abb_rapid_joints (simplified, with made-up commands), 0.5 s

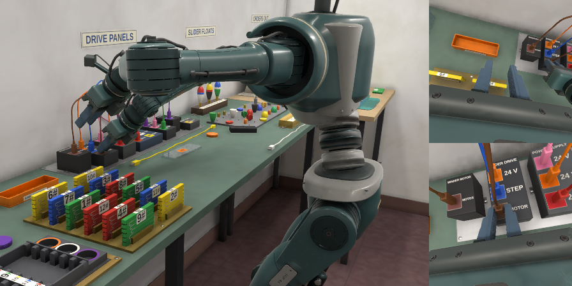R joints 79 -8 -108 59 41 -62 89, 613 90 859, 70 0 -71, 0 -100 0, 16. L joints 92 69 -99 123 47 -61 67, 517 282 992, 70 0 -71, 0 -100 0, 28. Torso joints 395. Base. Camera -257 1203 1282, 40 -87 -28, -90 -43 4
T_ROB_R: MoveAbsJ [79.4,-8.0,-107.9,59.3,41.2,-61.6,89.4], v10, fine, tool0;
T_ROB_R: g_MoveTo 16.2;
T_ROB_L: MoveAbsJ [92.3,68.9,-98.8,122.9,46.7,-61.2,67.1], v10, fine, tool0;
T_ROB_L: g_MoveTo 27.9;
Set_torso [395.4];
Set_base [0.0,0.0,0.0];

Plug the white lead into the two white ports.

T_ROB_R: MoveAbsJ [80.2,-7.0,-107.5,62.1,41.4,-63.3,90.1], v30, fine, tool0;
T_ROB_R: g_MoveTo 27.9;
T_ROB_L: MoveAbsJ [92.3,68.9,-98.8,122.9,46.6,-61.2,67.1], v10, fine, tool0;
Set_base [0.0,-0.1,0.0];
